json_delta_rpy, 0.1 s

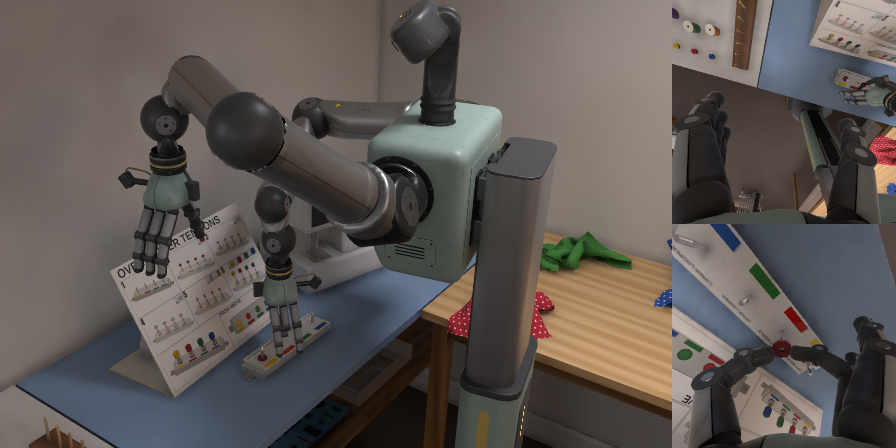R 383 10 68, 1 1 -100, -68 73 0, 16, tips 0 -19 129, 23 83 143, 0 14 130, -23 82 143. L 410 341 427, 0 0 -100, 0 -100 0, 126, tips 0 76 145, 23 -74 147, 0 -74 147, -23 -74 147. Base. Camera -312 1330 1047, 35 -83 -43, -92 -40 2

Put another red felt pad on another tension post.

{"right": {"position": {"x": 0.2, "y": 0.4, "z": -1.8}, "grip": 0.00}}
